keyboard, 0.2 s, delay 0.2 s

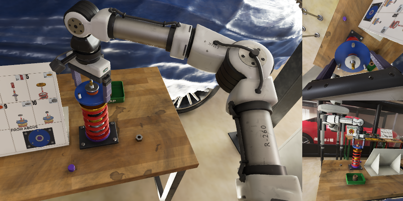R -132 461 460, -1 100 0, -86 -1 50, 100. Camera 1446, 7 73 68, 99 -10 0

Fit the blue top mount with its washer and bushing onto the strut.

> f2 z10
